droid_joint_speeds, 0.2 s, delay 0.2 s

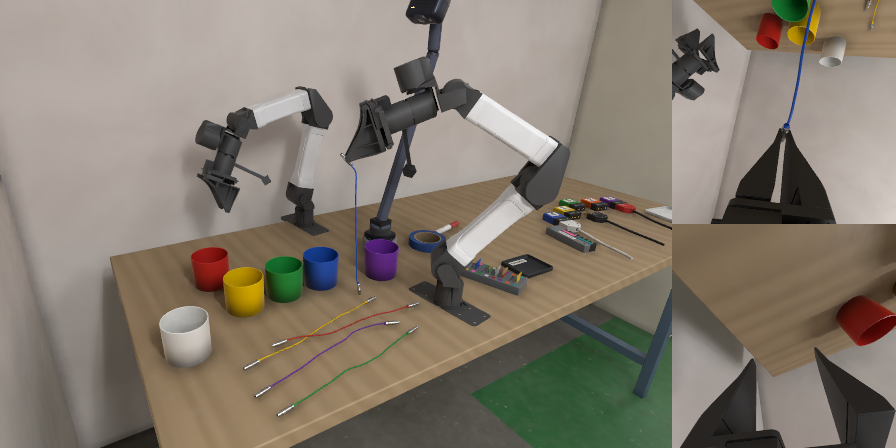R joints -7 -15 119 48 82 9, 339 -303 123, 47 8 -88, 19 96 19, 75. L joints 49 -39 100 52 105 9, 248 140 351, 78 -50 -37, 53 85 -4, 8. Camera 843 819 583, -59 -71 -39, -78 63 2

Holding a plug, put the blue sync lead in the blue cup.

[0.00, 0.00, 0.00, 0.00, 0.00, 0.00, 0.00, 0.17, 0.52, -0.97, 0.22, -0.21, -0.11, 1.00]
